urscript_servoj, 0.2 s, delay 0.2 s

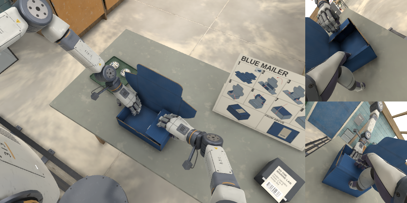R joints 65 41 -108 70 -9 49 55, 509 -126 864, 5 48 -88, -8 88 48, 54, tips 15 12 124, 21 82 125, 4 81 125, -12 82 122, -27 84 109. L joints 85 23 -144 84 -9 9 85, 492 103 800, 2 7 -100, -17 98 7, 75, tips 15 -2 124, 21 -91 125, 4 -92 125, -12 -92 121, -28 -93 107. Torso joints 808. Base. Camera 227 -311 1656, 38 35 -86, 67 -74 -1
servoj([1.1270, 0.7222, -1.8795, 1.2221, -0.1582, 0.8534, 0.9522]) # right
rq_move(111) # right
set_thumb([0.015, 0.012, 0.124]) # right
set_index([0.021, 0.082, 0.125]) # right
set_middle([0.004, 0.081, 0.125]) # right
set_ring([-0.012, 0.082, 0.122]) # right
set_little([-0.027, 0.084, 0.109]) # right
servoj([1.4902, 0.3934, -2.5176, 1.4577, -0.1496, 0.1530, 1.4774]) # left
rq_move(56) # left
set_thumb([0.015, -0.002, 0.124]) # left
set_index([0.021, -0.091, 0.125]) # left
set_middle([0.004, -0.092, 0.125]) # left
set_ring([-0.012, -0.092, 0.121]) # left
set_little([-0.028, -0.093, 0.107]) # left
set_torso([0.808])
set_base([0.000, 0.000, 0.0000])

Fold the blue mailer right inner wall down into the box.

servoj([1.3011, 0.7033, -2.0668, 1.4188, -0.3560, 0.5088, 1.0932]) # right
set_index([0.021, 0.081, 0.125]) # right
servoj([1.4855, 0.3681, -2.5428, 1.4376, -0.1452, 0.1561, 1.4905]) # left
set_thumb([0.016, -0.001, 0.124]) # left
set_index([0.022, -0.091, 0.126]) # left
set_middle([0.004, -0.092, 0.126]) # left
set_little([-0.028, -0.094, 0.107]) # left
